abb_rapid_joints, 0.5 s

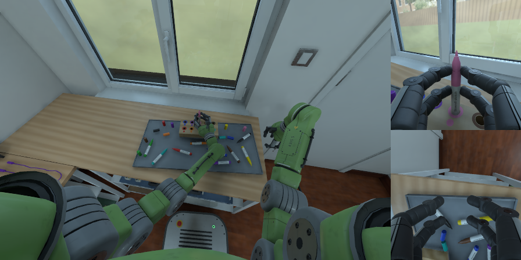R joints 23 -15 82 47 138 130 -68, 520 -361 133, 21 0 -98, -98 0 -21, 34, tips 18 -25 146, 18 25 147, -18 25 147, -18 -25 147. L joints -37 9 27 47 66 71 -11, 672 19 125, 92 39 1, 39 -92 0, 9, tips 18 13 146, 18 -13 146, -18 -12 146, -18 13 146. Torso joints 634. Base. Camera 107 4 732, 60 4 -80, 7 -100 0
T_ROB_R: MoveAbsJ [22.9,-14.9,82.4,47.0,137.9,130.0,-68.1], vmax, fine, tool0;
T_ROB_R: g_MoveTo 34.5;
T_ROB_R: Set_thumb [18.4,-25.2,146.4];
T_ROB_R: Set_index [18.4,25.2,146.8];
T_ROB_R: Set_middle [-18.4,25.3,146.8];
T_ROB_R: Set_ring [-18.4,-25.3,146.8];
T_ROB_L: MoveAbsJ [-37.5,8.8,27.0,47.0,65.7,71.2,-11.2], vmax, fine, tool0;
T_ROB_L: g_MoveTo 9.5;
T_ROB_L: Set_thumb [18.4,12.9,146.2];
T_ROB_L: Set_index [18.4,-12.6,146.5];
T_ROB_L: Set_middle [-18.4,-12.3,146.3];
T_ROB_L: Set_ring [-18.4,13.2,146.0];
Set_torso [633.7];
Set_base [0.0,0.0,0.0];

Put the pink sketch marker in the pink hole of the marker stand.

T_ROB_R: g_MoveTo 35.0;
T_ROB_R: Set_thumb [18.4,-25.7,146.5];
T_ROB_R: Set_index [18.4,25.6,146.9];
T_ROB_R: Set_middle [-18.4,25.6,146.9];
T_ROB_R: Set_ring [-18.4,-25.6,146.9];
T_ROB_L: MoveAbsJ [-37.5,11.4,23.5,43.9,63.3,71.7,-6.8], vmax, fine, tool0;
T_ROB_L: g_MoveTo 0.0;
T_ROB_L: Set_thumb [18.4,-4.0,138.6];
T_ROB_L: Set_index [18.4,12.1,134.1];
T_ROB_L: Set_middle [-18.4,11.2,134.5];
T_ROB_L: Set_ring [-18.4,-10.8,134.7];
Set_base [-0.1,0.0,0.0];
